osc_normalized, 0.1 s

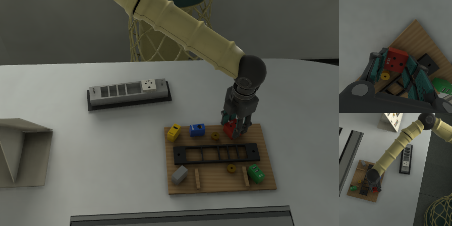R 859 -83 53, 0 0 -100, 97 25 0, 44. Base. Camera 1429 -487 969, -58 20 -79, 29 96 2

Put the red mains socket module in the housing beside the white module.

[-0.006, -0.006, 0.066, 0.003, -0.015, -0.007, 0.39, 0.000, 0.000, 0.000]
